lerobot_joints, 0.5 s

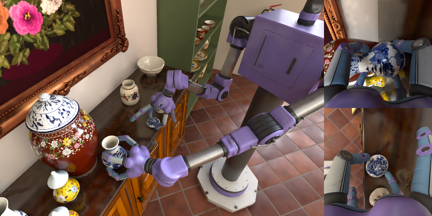R joints 11 -4 116 37 -127 142, 592 -261 928, 42 -7 -90, -17 -99 0, 69, tips 0 -45 179, 130 0 169, 1 44 179, -136 0 166. L joints 55 -14 26 86 -54 -31, 864 -150 987, 49 -84 -22, -68 -21 -70, 93, tips 0 68 178, 46 0 178, -1 -45 178, -66 0 178. Camera 941 350 1701, -40 -60 -69, -84 55 0
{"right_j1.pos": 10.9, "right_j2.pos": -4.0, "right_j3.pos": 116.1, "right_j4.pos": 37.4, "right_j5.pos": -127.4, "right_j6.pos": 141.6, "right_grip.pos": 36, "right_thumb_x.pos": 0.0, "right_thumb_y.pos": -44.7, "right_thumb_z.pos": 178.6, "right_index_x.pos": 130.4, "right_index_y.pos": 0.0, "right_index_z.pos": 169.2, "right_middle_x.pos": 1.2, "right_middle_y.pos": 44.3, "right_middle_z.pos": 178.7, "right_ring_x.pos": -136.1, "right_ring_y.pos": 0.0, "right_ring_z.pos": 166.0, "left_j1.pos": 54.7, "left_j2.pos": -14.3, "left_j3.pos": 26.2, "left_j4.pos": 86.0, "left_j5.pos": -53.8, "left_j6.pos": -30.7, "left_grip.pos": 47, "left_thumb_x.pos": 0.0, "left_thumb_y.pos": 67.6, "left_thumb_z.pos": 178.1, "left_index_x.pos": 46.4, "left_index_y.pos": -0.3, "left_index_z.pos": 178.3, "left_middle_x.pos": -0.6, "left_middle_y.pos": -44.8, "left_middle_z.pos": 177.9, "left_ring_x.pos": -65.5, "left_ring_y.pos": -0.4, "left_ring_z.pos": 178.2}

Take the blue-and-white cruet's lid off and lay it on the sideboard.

{"right_j1.pos": 12.1, "right_j2.pos": -3.6, "right_j3.pos": 116.6, "right_j4.pos": 39.7, "right_j5.pos": -130.6, "right_j6.pos": 143.6, "right_grip.pos": 27, "right_thumb_x.pos": 0.0, "right_thumb_y.pos": -37.8, "right_thumb_z.pos": 176.7, "right_index_x.pos": 129.5, "right_index_y.pos": 0.0, "right_index_z.pos": 170.1, "right_middle_x.pos": 0.5, "right_middle_y.pos": 34.2, "right_middle_z.pos": 176.3, "right_ring_x.pos": -137.4, "right_ring_y.pos": 0.0, "right_ring_z.pos": 165.3, "left_j1.pos": 54.7, "left_j2.pos": -14.3, "left_j3.pos": 26.4, "left_j4.pos": 85.9, "left_j5.pos": -53.9, "left_j6.pos": -30.5, "left_grip.pos": 40, "left_thumb_x.pos": -1.0, "left_thumb_y.pos": 36.7, "left_thumb_z.pos": 170.1, "left_index_x.pos": 6.3, "left_index_y.pos": -9.2, "left_index_z.pos": 160.2, "left_middle_x.pos": 9.2, "left_middle_y.pos": -4.7, "left_middle_z.pos": 156.9, "left_ring_x.pos": -19.6, "left_ring_y.pos": 7.6, "left_ring_z.pos": 162.2}
